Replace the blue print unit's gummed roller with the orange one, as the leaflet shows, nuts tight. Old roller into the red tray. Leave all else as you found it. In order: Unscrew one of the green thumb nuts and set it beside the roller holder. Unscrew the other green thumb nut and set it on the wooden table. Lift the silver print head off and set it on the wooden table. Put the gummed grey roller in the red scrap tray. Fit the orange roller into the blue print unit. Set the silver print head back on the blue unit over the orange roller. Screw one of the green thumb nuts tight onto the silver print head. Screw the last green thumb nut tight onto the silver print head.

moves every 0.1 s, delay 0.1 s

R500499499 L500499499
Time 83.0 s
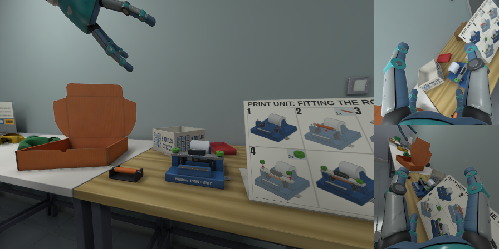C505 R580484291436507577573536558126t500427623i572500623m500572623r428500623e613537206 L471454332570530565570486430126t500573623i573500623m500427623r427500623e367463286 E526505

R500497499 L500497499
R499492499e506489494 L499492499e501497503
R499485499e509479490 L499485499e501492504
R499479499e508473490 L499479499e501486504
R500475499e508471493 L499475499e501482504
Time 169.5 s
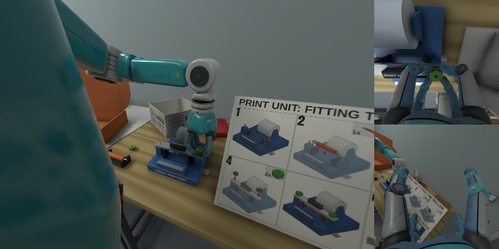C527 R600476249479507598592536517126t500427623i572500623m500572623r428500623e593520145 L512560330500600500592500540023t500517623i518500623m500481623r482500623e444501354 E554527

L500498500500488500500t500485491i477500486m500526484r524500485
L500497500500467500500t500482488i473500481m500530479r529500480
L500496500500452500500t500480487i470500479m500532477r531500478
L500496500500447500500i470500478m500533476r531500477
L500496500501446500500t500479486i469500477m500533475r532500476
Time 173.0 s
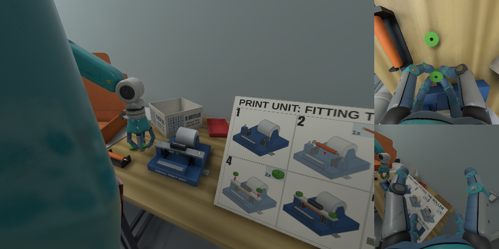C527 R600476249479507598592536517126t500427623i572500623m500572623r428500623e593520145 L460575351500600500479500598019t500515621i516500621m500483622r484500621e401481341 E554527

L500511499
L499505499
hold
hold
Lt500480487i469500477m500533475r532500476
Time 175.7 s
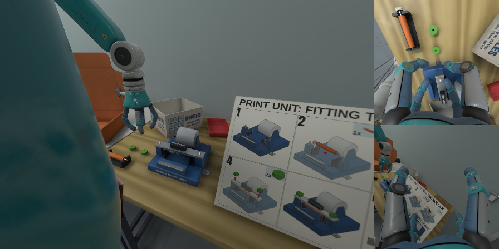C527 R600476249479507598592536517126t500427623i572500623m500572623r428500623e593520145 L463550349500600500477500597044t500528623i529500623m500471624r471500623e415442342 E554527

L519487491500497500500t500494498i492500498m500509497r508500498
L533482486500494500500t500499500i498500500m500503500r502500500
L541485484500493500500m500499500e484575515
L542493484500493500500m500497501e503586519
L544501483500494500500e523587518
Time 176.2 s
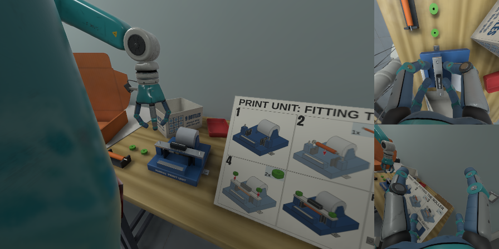C527 R600476249479507598592536517126t500427623i572500623m500572623r428500623e593521145 L480544342500600500468500595039t500526623i526500623m500474623r474500623e411469348 E554527

L543508483500494500500
L532517486500495500500
L519522492501497500500
L507523496
L502521498t500496500i496500500m500504500r504500500
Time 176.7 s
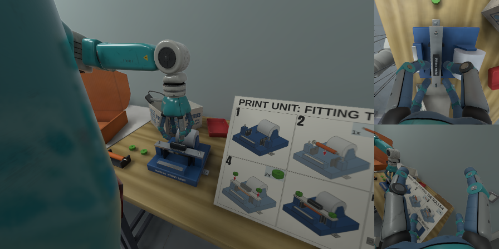C527 R600476249479507598592536517126t500427623i572500623m500572623r428500623e593520145 L495553337500600500461500592040t500527623i526500623m500474623r474500623e424495351 E554527

L500519499t500491500i492500500m500508500r508500500
L499516500t500490496i486500495m500514495r514500495
L499508500t500497500i498500500m500502500r503500500
Lt500497499i496500499m500504499r504500499
Lt500483491i477500487m500523487r523500487
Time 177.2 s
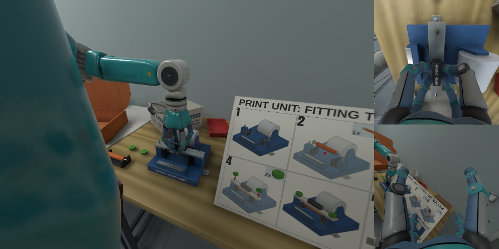C527 R600476249479507598592536517126t500427623i572500623m500572623r428500623e593520145 L495560337500600501461500592026t500519622i520500622m500480622r481500622e424499350 E554527

Lt500471480i462500469m500538469r538500469
Lt500468475i459500461m500541461r541500460
Lt500470476r541500461
Lt500471477m500541461
hold
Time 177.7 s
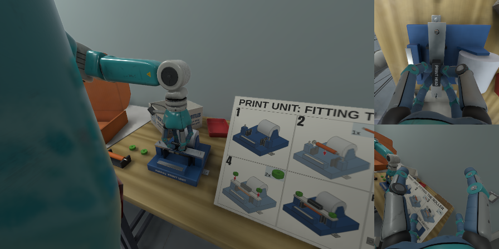C527 R600476249479507598592536517126t500427623i572500623m500572623r428500623e593520145 L495560336500600500461500592020t500516621i517500621m500482622r483500621e424499350 E554527

L499498500
L499492500
L500484500
L500478500
L498476500500500500500
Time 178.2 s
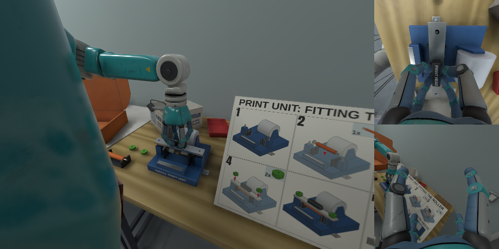C527 R600476249479507598592536517126t500427623i572500623m500572623r428500623e593520145 L495555337500600500461500592020t500516621i517500621m500482622r483500621e424496351 E554527

L493474504
L486474510
L475479519
L465486526
L460492529
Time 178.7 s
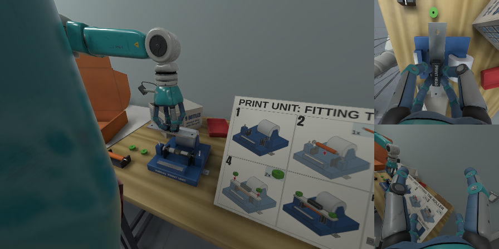C527 R600476249479507598592536517126t500427623i572500623m500572623r428500623e593520145 L487545343500600500461500592020t500515621i517500621m500482622r483500621e417484351 E554527

L460497529
L462501528
L465505527e524422488
L466510527e521454492
L465515529t500472478i459499461r540499461e507487497
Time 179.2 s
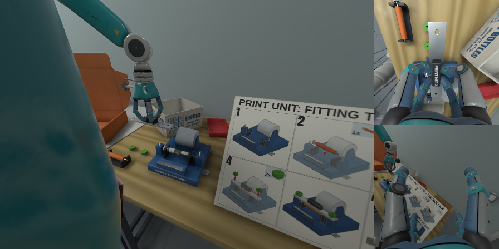C527 R600476249479507598592536517126t500427623i572500623m500572623r428500623e593520145 L467545358500600500461500592020t500515621i517500621m500482622r483500621e414445343 E554527

L468523523
L477528515
L487529508
L494527504
L498526502
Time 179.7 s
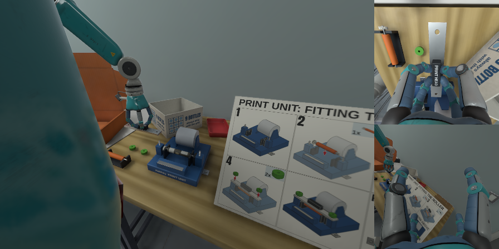C527 R600476249479507598592536517126t500427623i572500623m500572623r428500623e593520145 L455561367500600500461500592020t500515621i517500621m500482622r483500621e409456344 E554527

L500525500
L500525500
L500524500
L500520500
L499515499t500472479i459499461m500541460r540499461
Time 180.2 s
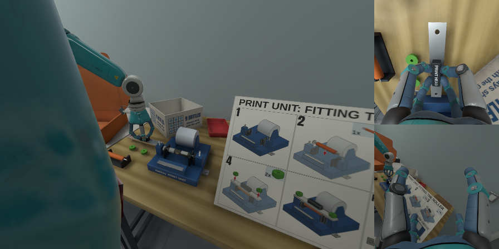C527 R600476249479507598592536517126t500427623i572500623m500572623r428500623e593520145 L455575368500600500461500592020t500515621i517500621m500482622r483500621e404475343 E554527

L500508499
Li459499461r540499461
Li459499461r540499461
Li459499461r540499461
Lt500473481i460499464m500540463r539499464
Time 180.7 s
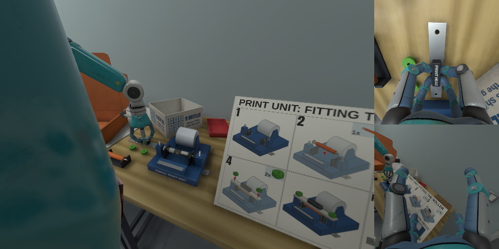C527 R600476249479507598592536517126t500427623i572500623m500572623r428500623e593520145 L455576368500600500461500592020t500516621i517500622m500482622r483500621e404477343 E554527

Lt500486492i477499486m500524486r523499486
Lt500501500i499500500m500501500r501500500
Lt500501500i501500500m500499500r499500500
L499499499t500502500i503500500m500497500r497500500
L499493499t500503500i503500500m500496500r496500500
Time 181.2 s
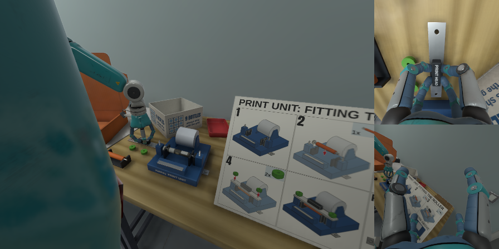C527 R600476249479507598592536517126t500427623i572500623m500572623r428500623e593520145 L455576368500600500461500592025t500519621i520500622m500480622r481500622e404477343 E554527

L499485499i503500500
L501474499i503500500m500497500r497500500
L501467498t500502500r497500500
L507465494t500503501i503500501m500497501r497500501
L518467486501500500500t500504501i503500501r497500501
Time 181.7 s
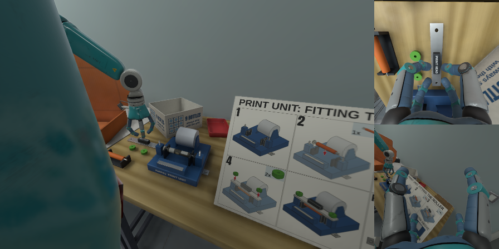C527 R600476249479507598592536517126t500427623i572500623m500572623r428500623e593520145 L456563366500600500461500592033t500522622i524500622m500476622r477500622e407461344 E554527

L528473478502500499500r497500501
L534480472502500499500t500503501
L538487470502500499500m500499500
L540490469502500499500i501500500
L540492469502500499500
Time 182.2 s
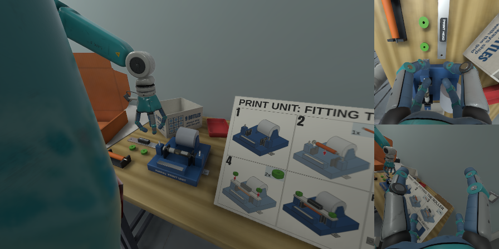C527 R600476249479507598592536517126t500427623i572500623m500572623r428500623e594520145 L475554352501600504461497592039t500526623i526500623m500474623r474500623e408470346 E554527

L541494468503500499500
L538498470503500499500
L533502473502500499500
L524509480501500499500
L514517489
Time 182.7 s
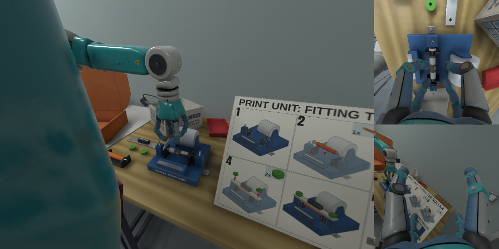C527 R600476249479507598592536517126t500427623i572500623m500572623r428500623e593520145 L493554338503600509461493592039t500526623i526500623m500474623r474500623e421495350 E554527

L506522495
L501522498t500499500r501500500
L499519499t500491500i491500500m500509500r509500500
L499516500t500488500i488500500m500511500r511500500
L499511500t500495498i493500498m500507498r507500498
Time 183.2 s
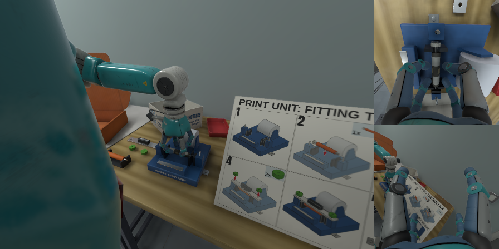C527 R600476249479507598592536517126t500427623i572500623m500572623r428500623e593520145 L495566336503600509461493592026t500519623i521500623m500480623r480500623e423503348 E554527

Lt500484491i476500487m500524487r524500487
Lt500475483i464500473m500536473r535500473
Lt500469476i459500461m500542461r541500461
hold
Li459500461m500541461
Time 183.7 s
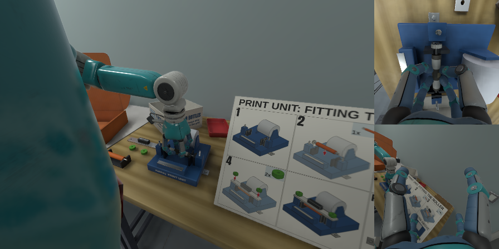C527 R600476249479507598592536517126t500427623i572500623m500572623r428500623e593520145 L495567336503600509461493592018t500514620i517500621m500483621r484500621e423504348 E554527

Lt500472478
hold
hold
L500495500
L499488500
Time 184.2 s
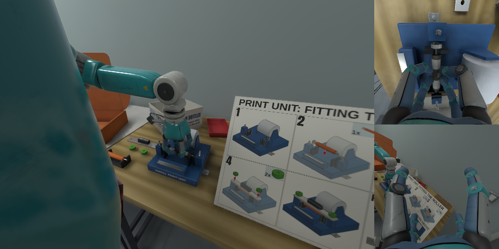C527 R600476249479507598592536517126t500427623i572500623m500572623r428500623e593520145 L495566336503600509461493592017t500514620i516500622m500483622r484500621e423504348 E554527

L500480500
L499476500
L501474501500501500500
L503472504500502499500
L509473512501506498500
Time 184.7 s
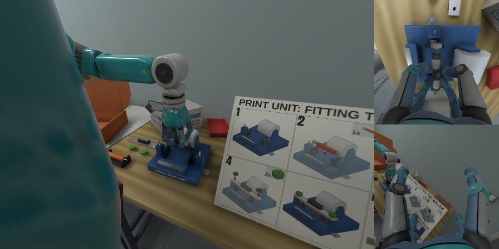C527 R600476249479507598592536517126t500427623i572500623m500572623r428500623e593520145 L496554337504600509462494592017t500514620i516500622m500483622r484500621e423497350 E554527

L517478523501511498500
L524484531501515497500
L527489536501518497500
L528493536502518497500t500473480i459500460m500541460r540500461
L528495536503518496500
